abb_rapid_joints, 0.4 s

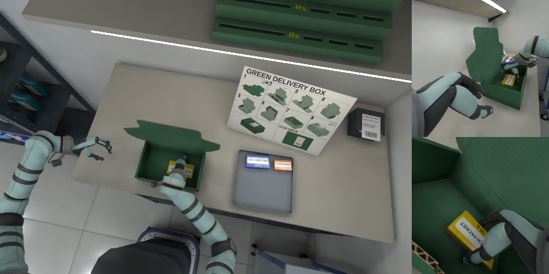R joints 39 16 -37 101 41 -110 85, 507 -55 867, 0 0 -100, 100 -1 0, 67, tips 12 0 104, 18 80 105, 3 80 105. L joints 30 50 -8 96 123 -86 21, 485 223 989, -25 -56 -79, -81 57 -15, 27, tips 12 -19 105, 18 -59 105, 3 -59 105. Torso joints 268. Base. Camera 314 -193 1861, 34 6 -94, 19 -98 1
T_ROB_R: MoveAbsJ [39.1,15.6,-36.7,100.8,41.0,-110.4,84.8], vmax, fine, tool0;
T_ROB_R: g_MoveTo 67.4;
T_ROB_R: Set_thumb [12.2,0.0,104.5];
T_ROB_R: Set_index [17.8,79.9,105.3];
T_ROB_R: Set_middle [3.2,80.0,105.2];
T_ROB_L: MoveAbsJ [30.5,49.7,-7.5,95.8,122.7,-85.6,20.6], vmax, fine, tool0;
T_ROB_L: g_MoveTo 26.9;
T_ROB_L: Set_thumb [12.5,-19.5,104.8];
T_ROB_L: Set_index [17.5,-59.0,105.4];
T_ROB_L: Set_middle [3.5,-58.8,105.5];
Set_torso [267.7];
Set_base [0.0,0.0,0.0];

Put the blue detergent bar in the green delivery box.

T_ROB_R: MoveAbsJ [39.1,15.4,-36.1,101.5,41.6,-111.6,84.9], vmax, fine, tool0;
T_ROB_R: g_MoveTo 72.7;
T_ROB_R: Set_thumb [12.2,-3.6,104.4];
T_ROB_R: Set_index [17.7,81.7,105.2];
T_ROB_R: Set_middle [3.3,81.9,105.2];
T_ROB_L: Set_thumb [12.5,-19.0,104.6];
T_ROB_L: Set_index [17.5,-59.6,105.5];
T_ROB_L: Set_middle [3.5,-59.3,105.7];
Set_base [0.1,-0.1,0.0];
